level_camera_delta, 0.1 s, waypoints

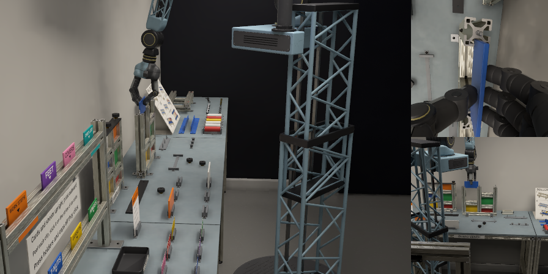R -280 502 2274, -19 98 1, -98 -19 4, 1, tips 0 -13 176, 30 12 178, 0 11 178, -30 10 178. Base. Camera 1621, 0 28 96, 100 -1 0

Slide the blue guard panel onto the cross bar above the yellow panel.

R501508500500500500499t500511495i500495498m500495498r500494498 B501500500
